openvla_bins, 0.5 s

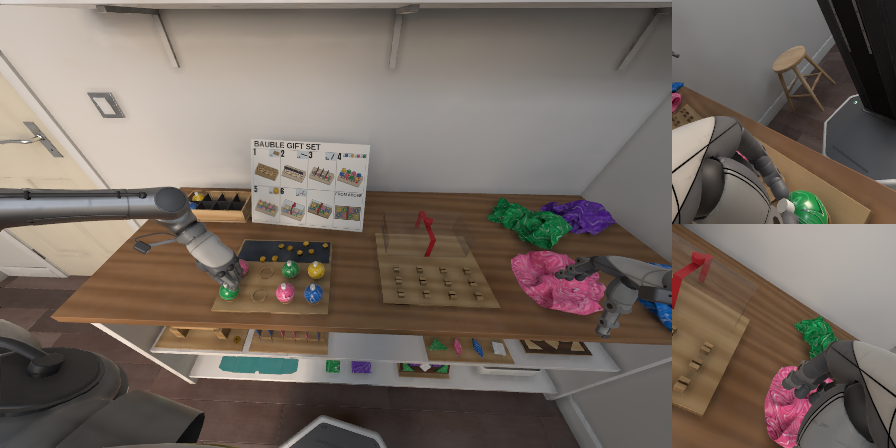R 491 152 449, 0 74 67, 24 -65 72, 104, tips 9 -10 133, 25 112 135, 6 113 135, -11 113 131. L -287 160 591, 0 75 67, -89 -30 34, 4, tips 17 -36 122, 19 -66 124, 7 -47 80, -11 -43 71. Base. Head 14 42. Camera 1373, 0 -74 -67

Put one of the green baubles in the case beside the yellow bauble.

128 128 128 128 128 128 255 128 128 128 128 128 128 128 128 128 128 128 128 127 119 119 129 123 123 0 128 124 127 129 131 126 128 128 126 128 127 127 128 128 128 128 128
